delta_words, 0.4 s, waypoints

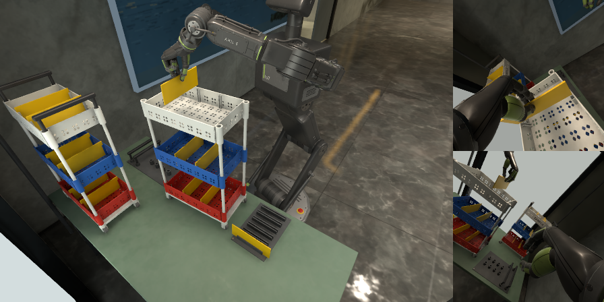R -196 416 1317, -19 92 -34, -45 -39 -80, 25, tips 15 27 124, 24 66 125, 6 67 125, -10 40 66, -22 39 60. L -174 359 838, -6 100 3, 86 7 -51, 0, tips 15 -39 124, 24 -53 125, 7 -54 125, -10 -43 55, -22 -42 50. Base. Camera 1002, -2 64 76, 100 2 0

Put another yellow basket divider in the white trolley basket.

R away 1 tipaway 0 open 1t500499501r500501499l501500498 L down 6 tipnear 1 cw 1 tipleft 1 open 1t501487496i498508497m499506497r500501500l501501500 B500500499
